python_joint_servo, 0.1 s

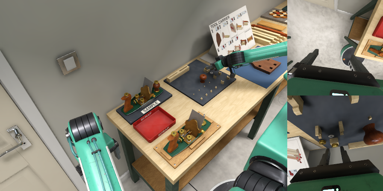R joints 114 73 -123 118 -137 49 -110, 641 -408 63, 77 -6 -63, 7 100 -1, 35. L joints 161 73 -139 98 110 -108 20, 463 527 260, 0 0 -100, 0 -100 0, 110. Torso joints 507. Base. Camera 90 627 894, 56 -46 -69, -69 -72 -9
right.servo_j([1.995, 1.270, -2.154, 2.052, -2.388, 0.857, -1.926])
right.gripper.move(0.035)
left.servo_j([2.815, 1.272, -2.417, 1.709, 1.921, -1.893, 0.350])
left.gripper.move(0.110)
torso.move(0.507)
base.move(0.000, 0.000, 0.000)

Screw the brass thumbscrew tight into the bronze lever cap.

right.servo_j([1.968, 1.245, -2.153, 2.016, -2.403, 0.832, -1.911])
